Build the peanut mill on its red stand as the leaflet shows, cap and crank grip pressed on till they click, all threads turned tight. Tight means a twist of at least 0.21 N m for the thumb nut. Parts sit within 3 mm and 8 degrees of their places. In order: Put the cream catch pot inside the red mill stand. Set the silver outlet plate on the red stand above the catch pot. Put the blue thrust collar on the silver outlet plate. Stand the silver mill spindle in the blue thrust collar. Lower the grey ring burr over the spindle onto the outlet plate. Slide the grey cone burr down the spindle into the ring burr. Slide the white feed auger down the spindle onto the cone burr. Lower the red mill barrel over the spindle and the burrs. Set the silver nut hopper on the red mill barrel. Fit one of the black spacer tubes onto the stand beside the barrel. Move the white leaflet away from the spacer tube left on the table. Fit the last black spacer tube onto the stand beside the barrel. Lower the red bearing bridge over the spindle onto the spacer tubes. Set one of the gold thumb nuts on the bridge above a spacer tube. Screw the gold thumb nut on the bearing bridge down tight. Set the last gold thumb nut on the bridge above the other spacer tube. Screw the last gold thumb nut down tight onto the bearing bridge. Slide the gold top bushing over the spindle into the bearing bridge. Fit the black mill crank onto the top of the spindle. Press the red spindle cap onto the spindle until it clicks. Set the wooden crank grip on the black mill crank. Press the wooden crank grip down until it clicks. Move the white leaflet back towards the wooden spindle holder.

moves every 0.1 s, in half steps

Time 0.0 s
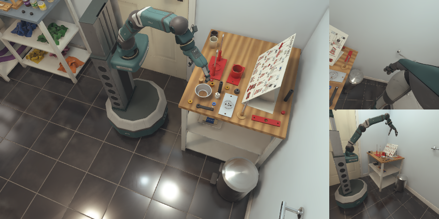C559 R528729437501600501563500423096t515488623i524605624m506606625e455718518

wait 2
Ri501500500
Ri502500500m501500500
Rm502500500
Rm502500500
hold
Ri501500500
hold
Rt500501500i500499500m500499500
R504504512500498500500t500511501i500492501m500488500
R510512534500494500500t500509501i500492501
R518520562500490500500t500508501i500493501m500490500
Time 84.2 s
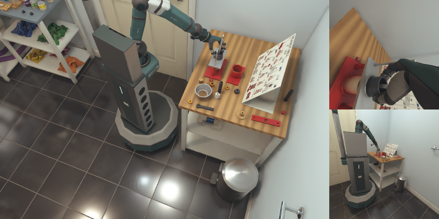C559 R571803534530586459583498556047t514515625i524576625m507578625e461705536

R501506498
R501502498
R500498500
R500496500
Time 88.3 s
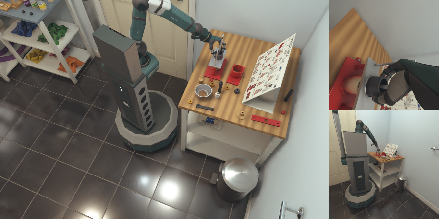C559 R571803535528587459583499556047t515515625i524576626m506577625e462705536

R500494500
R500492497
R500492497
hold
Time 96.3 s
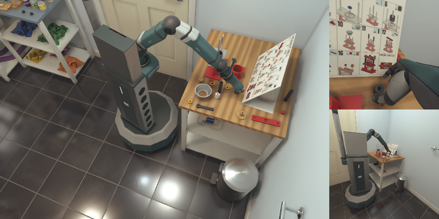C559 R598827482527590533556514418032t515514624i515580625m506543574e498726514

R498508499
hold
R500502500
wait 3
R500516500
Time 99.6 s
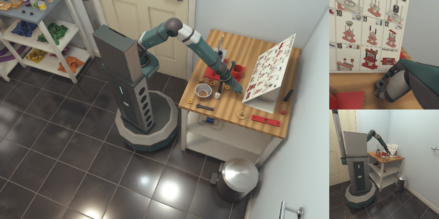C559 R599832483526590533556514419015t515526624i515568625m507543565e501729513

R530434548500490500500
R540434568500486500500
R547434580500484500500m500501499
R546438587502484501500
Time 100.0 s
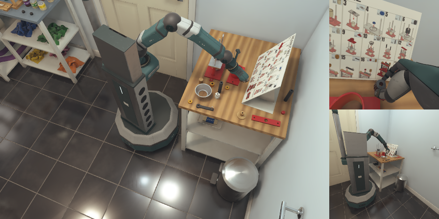C559 R607819497523590536564514424016t515526624i515568625m506544563e500726519

R546442591500484500500
R539446597500482500500
R529452601500482500500
R517458608500482500500
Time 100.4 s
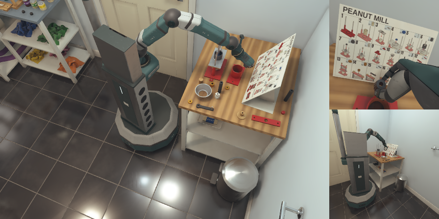C559 R614808516518591538573514433016t515526624i515568625m506544563e500725526

R505468611500482500500
R492476615500482500500
R484482616500482500500
R476486613500482500500
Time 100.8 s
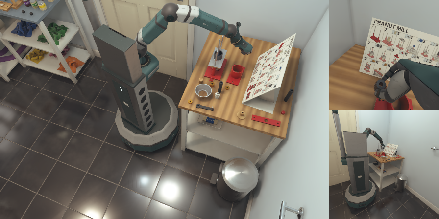C559 R612804539513591540581514443016t515526624i515568625m506544563e498722533

R471492610500482500500
R472496595500484500500
R476498576500488500500
R483500552502492501500
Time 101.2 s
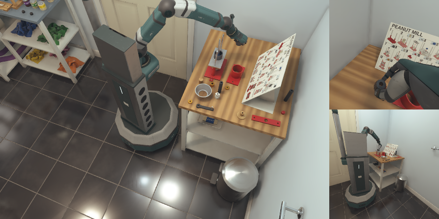C559 R606803556509591541586514452016t515526624i515568625m506544563e494719539

hold
R499498509
hold
hold
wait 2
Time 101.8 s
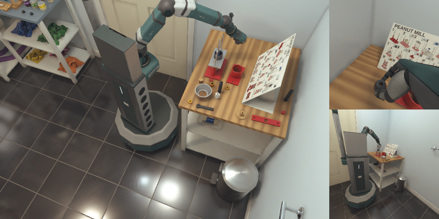C559 R606803558508590542587514452016t515526624i515568625m506544563e494719540

R500492500e500492500
R500482500e500482500
R500468500t500518495m500501499e500468500
R500458500e498458499
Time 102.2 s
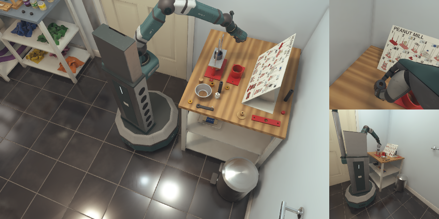C559 R606798558508590542587514452016t515526624i515568625m506545563e494716540

R500446500e497452500
R498444499e496452499
R498450499e497454500
R500452500e498454499
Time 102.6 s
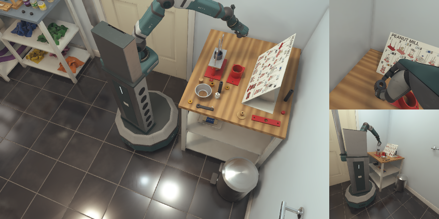C559 R606788558508590542587514452016t514526624i515568625m506545562e493706540

R500452500e500454500
R500452500e500454500
R500456500e500456500
R500458500t502506499i501495499e500456500
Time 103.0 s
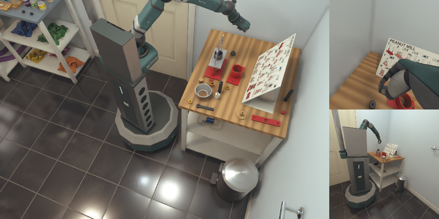C559 R606778558508590542587514452000t515541620i517553621m507545562e493697540

R500460500e500456500
R500512500t502505499i501495499e507496500
Rt501506498i501493498e501528498
Rt501507498
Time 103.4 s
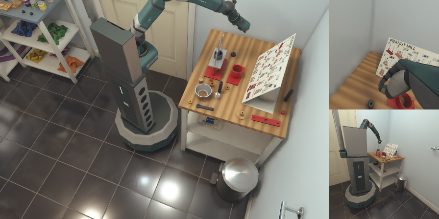C559 R606780558508590542587514452000t516541621i517552622m507545562e494695540

Rt501508498i501492498
hold
Rt499496503i498506504m500498512 B500500501
Rt500497502i499505503 B497500507
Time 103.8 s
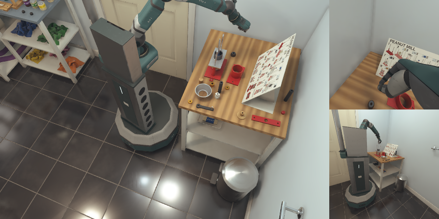C559 R606779558508590542587514452000t515540623i516554625m507543568e493696540

Rt500498502i500502502 B492500519
R497500500t500502501i500497501 B485500534
Ri500496500 B479499548
R499498502t500504500i500496499 B474499560
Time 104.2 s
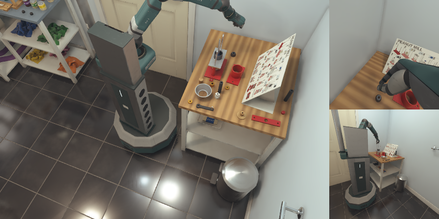C559 R598779570504590543591514462000t515540625i516554626m506543574e489696540

Rt500507498i501492497m500500499 B471498569
Rt502514495i503485495m500500497 B468498575
R499500502t501507498i501492498 B466497579
Rt500503499i500496499m500500497 B465497579
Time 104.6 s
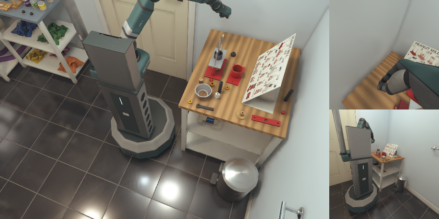C559 R577779593494590542597514482000t515541625i517551626m507543571e477696540

Rm500500497 B465497579
Ri501497499m500500497 B468498572
Rm500501498 B471498566
Rt501504498 B475498557
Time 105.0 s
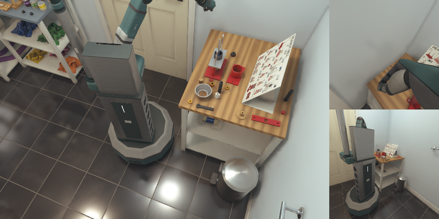C559 R554779609486590541599514502000t515540625i517550625m507544568e466696537

R500500500t500503499i500500499m500500501 B480499546
R501500498i500501500m500500503 B486499531
R503502500i500501500m500500504 B492499516
R502502501t501503499i500502500 B496499506
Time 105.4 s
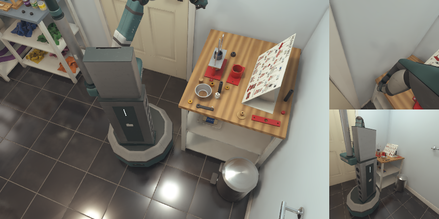C559 R544779613483590539598514510000t515539625i517550625m507544571e461696535

R503500500t500503499m500500502 B494499504
Rm500500502 B488499510
B480499516
B473499521
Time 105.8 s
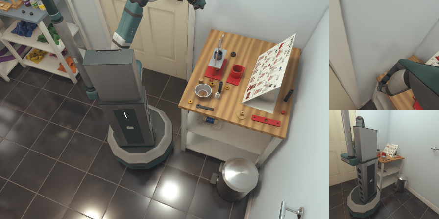C559 R539779612482590538598514513000t515539625i518550625m506544573e460696532

R497498500 B466499526
B459499531
B453498536
B448498542
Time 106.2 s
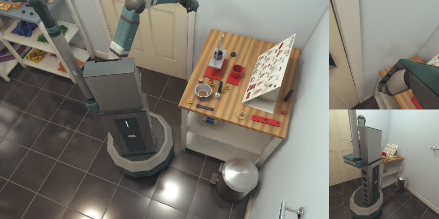C559 R527779605478590537596514523000t515539625i518550625m506544574e456696519

R500500500 B443497546
B438497549
B434497552
B431496555
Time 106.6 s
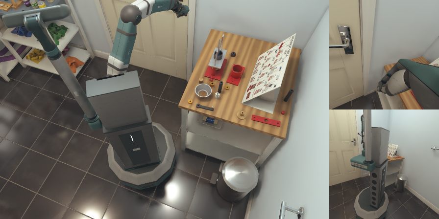C559 R509779594473590533592514537000t515539625i518550625m506544574e452696498

R499500502 B427496559
B426496560
B424496561
B423495563
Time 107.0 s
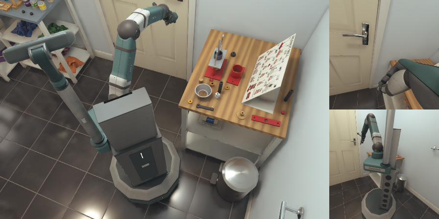C559 R490779576467590528584514552000t515539625i518550625m506544574e451696473

B423495562
B424495561
B425495560
B426495559
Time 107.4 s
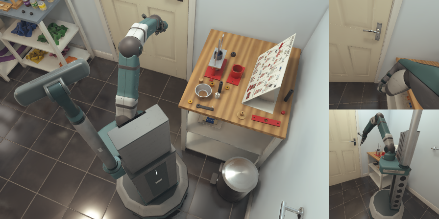C559 R475779556463590521573514567000t515539625i518550625m506544574e454696446

B429496556
B432496553
B436497550
B441497547
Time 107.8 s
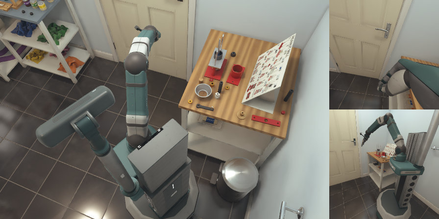C559 R465779535460590515562514577000t515539625i518550625m506544574e462696424

B446497542
R499502502 B450498538
B456498531
R502500501t500503499 B463499528
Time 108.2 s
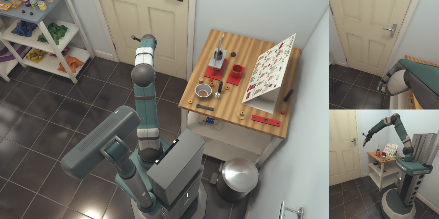C559 R459779520458590511553514584000t515539625i518550625m506544574e470696408

B469499523
B476499516
R502500501 B483499511
B491500505
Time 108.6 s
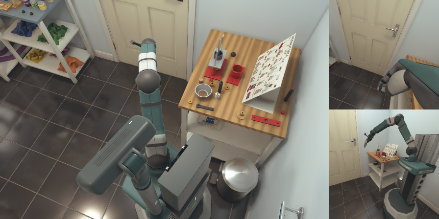C559 R459779513458590509549514586000t515539625i518550625m506544574e474696400

R499502502 B497500500
B500500493
Rm500500499 B500500482
Ri500502500 B500500470
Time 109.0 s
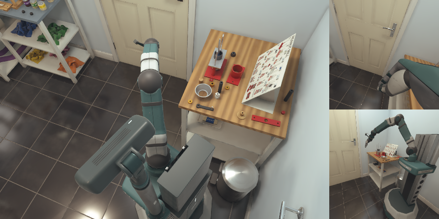C559 R465779514459590510552514584000t515539625i518550625m506544573e477696400

R503500500 B500500457
R502500501 B500500446
R503500500 B500500436
R503500500 B500500429
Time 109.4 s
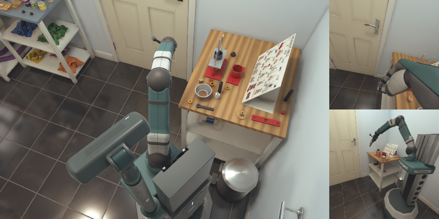C559 R493779516461590517565514575000t515539625i518550625m507544573e485696402

B500500423
R502500501 B500500419
B500500417
B499500417
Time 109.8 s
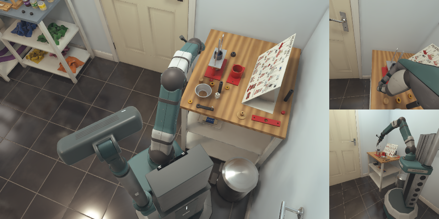C559 R533779511466591525580514558000t515539625i518550625m507544573e499696401

B499500420
B499500424
B500499430
R500500500500500500500 B500499437
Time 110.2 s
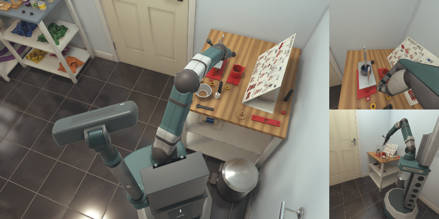C559 R568779498472591532591514540000t515539625i518550625m507544573e512696398

B500499446
R498500499 B499499457
R497498500i500503500 B499499469
B500499481
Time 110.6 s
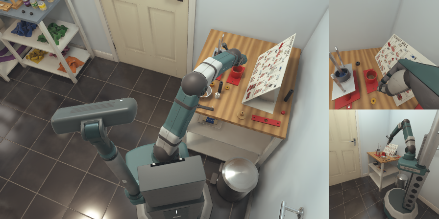C559 R585779488475590535595514529000t515539625i518550625m507544573e519696395

R499500502
Ri500502500
hold
hold
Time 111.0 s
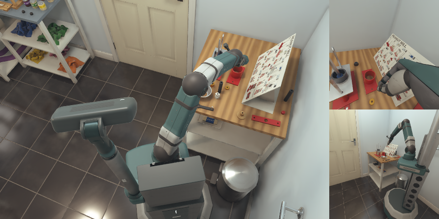C559 R585779488476590535595514529000t515539625i518550625m507544573e519696395

R500500500
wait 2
B500500500
hold
R494494515500498500500
R489484536500494500500
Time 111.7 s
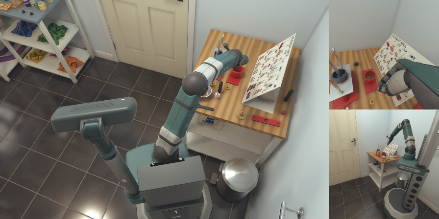C559 R585778489475590535595514529000t515539625i518550625m507544573e519696395

R480472562500490500500
R474464582500488500500
R469458593500486500500
R467456599500486500500
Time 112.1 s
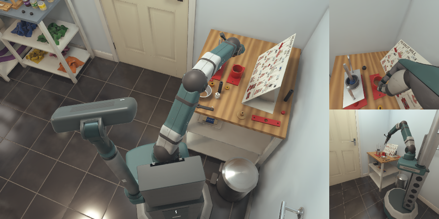C559 R580772504473591532592514537000t515539625i518550625m507544573e520701402

R467456599501488498500
R466456596503488500500
R471464582503490500500
R477472564500492500500
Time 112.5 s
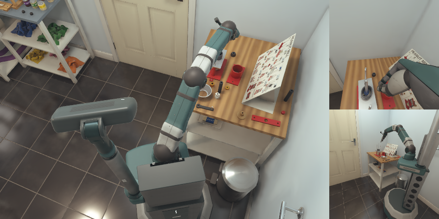C559 R574763522470591530588514544000t515539625i518550625m507544573e521711414

R487486540
R492500519
R495506504503500500500
R498506499
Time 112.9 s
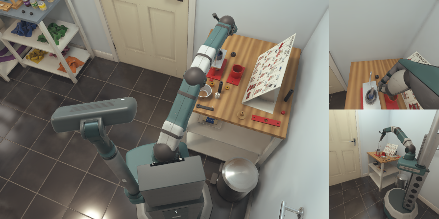C559 R572762527470591530588514546000t515539625i518550625m507544573e522716418

hold
hold
hold
R500500500
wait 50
Rt500504499
hold
hold
Rt500503499
hold
hold
hold
hold
hold
hold
hold
hold
hold
hold
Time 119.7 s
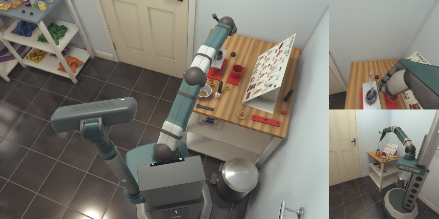C559 R572763527470590530588514546000t515539625i518550625m507544573e521716418

R480500491500498500500t500501499i500504501
R455500480500496500500t500489500i498515502m500500501
R428498466500492500500t500477500i498527502
R413498460500490500500t500475500i497530501
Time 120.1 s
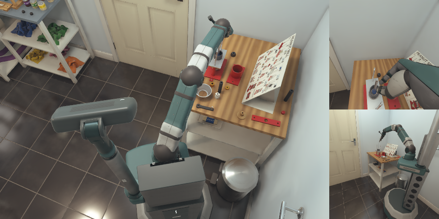C559 R564763524469590530586514549008t515530625i517562628m506544573e517708413

R404498456500488500500i498523498m500500501
R400498454499488502500t500492499i499508497
R399500453499488502500t500498500
R398500454499486502500
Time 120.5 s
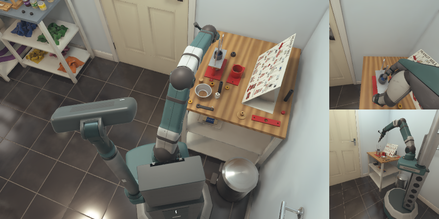C559 R545763514467590527582513555034t514513624i515581625m506544574e506695401

R396500456497486500500
R396498456497484500500
R396500456499484502500i500499500
R396500456499484502500t500501500
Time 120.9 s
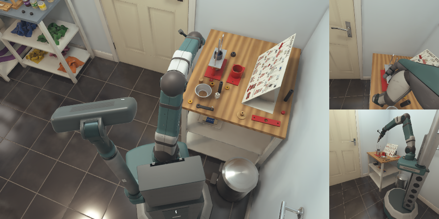C559 R524763505465590524576513564034t514513624i515580625m506544574e498688390

R395500458499482502500
R395498458500482500500
R394498456499480502500
R394498456497480500500
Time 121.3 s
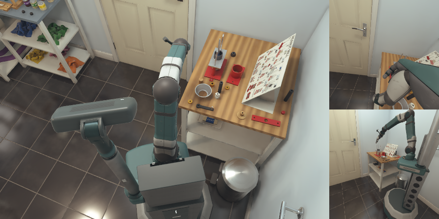C559 R503763495462590519567513573033t515514624i515580625m506544574e492684380

R395500458499480502500
R395500458499480502500
R396498456499478502500
R401498459500478500500
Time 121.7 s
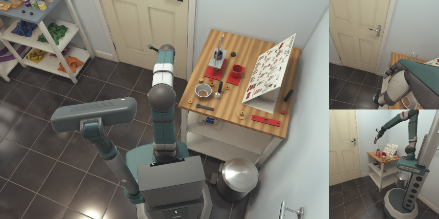C559 R483763486460591513556513582033t515514624i515580625m506544574e488682371

R417500468500482500500
R437500478499486502500
R462500488
hold
